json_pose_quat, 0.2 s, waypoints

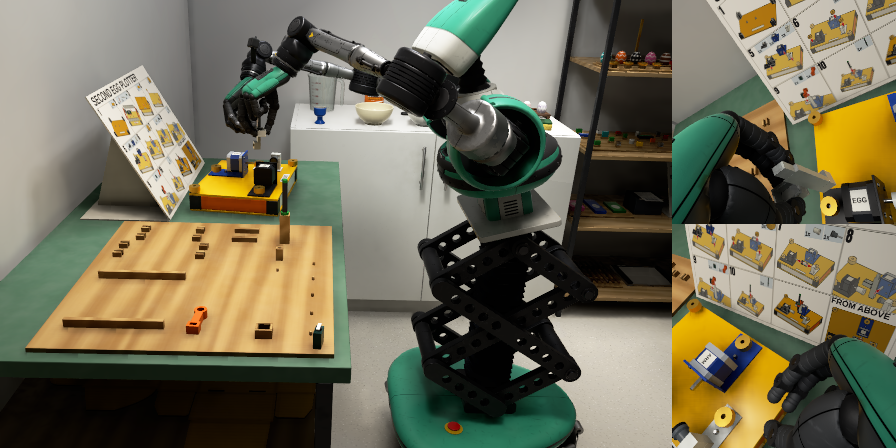R 635 -144 983, -40 58 -71, 92 26 -30, 13, tips 15 33 124, 24 61 125, 6 61 125, -10 40 66, -21 39 59. L 579 115 1039, -4 1 -100, -97 -26 3, 13, tips 16 -32 124, 23 -60 125, 5 -59 125, -10 -43 56, -22 -42 51. Base. Camera 447 1470 1378, -3 -92 -38, -100 2 3
{"right": {"position": [0.635, -0.144, 0.983], "rotation": [0.367, -0.601, -0.703, -0.101], "gripper": 0.013, "thumb": [0.015, 0.033, 0.124], "index": [0.024, 0.061, 0.125], "middle": [0.006, 0.061, 0.125], "ring": [-0.010, 0.040, 0.066], "little": [-0.021, 0.039, 0.059]}, "left": {"position": [0.579, 0.115, 1.039], "rotation": [0.007, 0.792, -0.610, -0.018], "gripper": 0.013, "thumb": [0.016, -0.032, 0.124], "index": [0.023, -0.060, 0.125], "middle": [0.005, -0.059, 0.125], "ring": [-0.010, -0.043, 0.056], "little": [-0.022, -0.042, 0.051]}, "base": [0.000, 0.000, 0.000]}

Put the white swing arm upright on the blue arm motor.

{"right": {"middle": [0.006, 0.061, 0.126]}, "left": {"position": [0.587, 0.062, 1.027], "rotation": [0.005, 0.739, -0.673, -0.018], "gripper": 0.000, "thumb": [0.018, -0.052, 0.118], "index": [0.022, -0.049, 0.121], "middle": [0.005, -0.049, 0.120], "little": [-0.021, -0.041, 0.051]}}
